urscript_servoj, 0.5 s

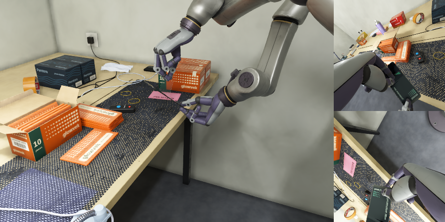R joints -29 63 110 -131 46 -46, 617 79 64, 98 17 -9, -6 -18 -98, 0, tips 25 43 137, 23 62 139, 6 48 134, -11 28 71. L joints -26 54 73 -60 67 103, 664 107 179, -1 -1 -100, -64 -76 1, 0, tips 17 -46 136, 23 -57 137, 5 -56 136, -11 -28 71. Camera 255 823 469, 45 -77 -45, -87 -50 0
servoj([-0.5091, 1.0972, 1.9205, -2.2875, 0.8066, -0.8012]) # right
rq_move(255) # right
set_thumb([0.025, 0.043, 0.137]) # right
set_index([0.023, 0.062, 0.139]) # right
set_middle([0.006, 0.048, 0.134]) # right
set_ring([-0.011, 0.028, 0.071]) # right
servoj([-0.4452, 0.9383, 1.2701, -1.0537, 1.1699, 1.8028]) # left
rq_move(255) # left
set_thumb([0.017, -0.046, 0.136]) # left
set_index([0.023, -0.057, 0.137]) # left
set_middle([0.005, -0.056, 0.136]) # left
set_ring([-0.011, -0.028, 0.071]) # left

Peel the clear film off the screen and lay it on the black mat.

servoj([-0.5116, 1.0963, 1.9124, -2.2510, 0.7847, -0.8318]) # right
set_thumb([0.021, 0.080, 0.117]) # right
set_index([0.021, 0.037, 0.127]) # right
set_middle([0.005, 0.040, 0.129]) # right
servoj([-0.4302, 0.9545, 1.3521, -1.0975, 1.1134, 1.8887]) # left
set_thumb([0.021, -0.079, 0.118]) # left
set_index([0.021, -0.037, 0.127]) # left
set_middle([0.005, -0.040, 0.126]) # left
